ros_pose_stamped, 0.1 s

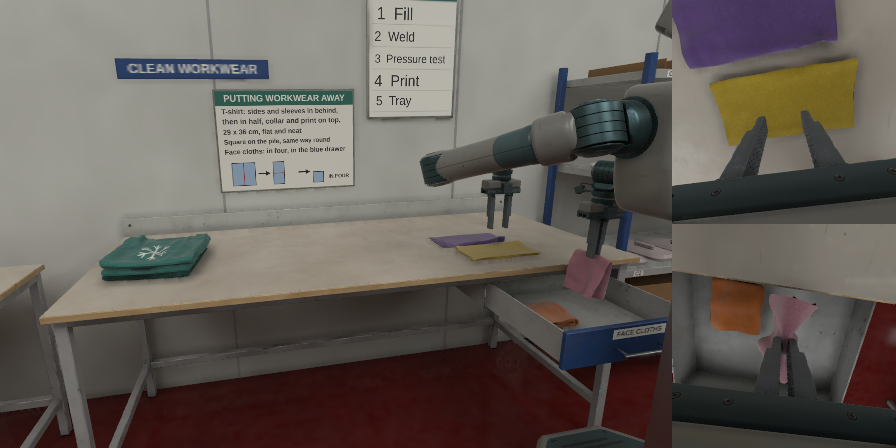R 327 -50 860, -1 5 -100, 0 -100 -5, 9. L 574 132 907, -1 0 -100, 0 -100 0, 49. Base. Camera -725 997 1285, 95 -19 -24, -20 -98 -2
right_pose: {position: {x: 0.3273, y: -0.0504, z: 0.8600}, orientation: {x: -1.000, y: -0.001, z: 0.003, w: 0.025}}
right_gripper: {position: 0.0093}
left_pose: {position: {x: 0.5742, y: 0.1321, z: 0.9066}, orientation: {x: -1.000, y: 0.000, z: 0.003, w: 0.002}}
left_gripper: {position: 0.0488}
base: {forward: 0.0000, left: 0.0000, turn_left: 0.000}

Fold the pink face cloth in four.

right_pose: {position: {x: 0.3273, y: -0.0854, z: 0.8222}, orientation: {x: -0.996, y: -0.001, z: 0.003, w: 0.085}}
right_gripper: {position: 0.0074}
left_pose: {position: {x: 0.5741, y: 0.1319, z: 0.9066}, orientation: {x: -1.000, y: 0.000, z: 0.003, w: 0.003}}
